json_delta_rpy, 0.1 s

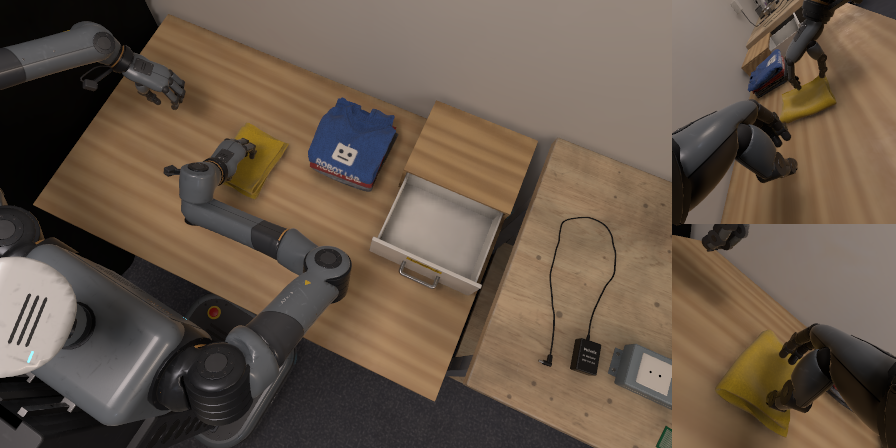R 500 127 83, 13 2 -99, 98 13 13, 56, tips 17 11 123, 27 83 125, 6 83 125, -16 83 121. L 535 348 148, -1 -1 -100, -40 92 0, 28, tips 17 -24 123, 26 -69 124, 6 -69 124, -15 -69 121. Base. Camera 193 -369 1196, 26 16 -95, 52 -86 0

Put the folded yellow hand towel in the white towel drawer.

{"right": {"position": {"x": -2.2, "y": -0.8, "z": -1.0}}}
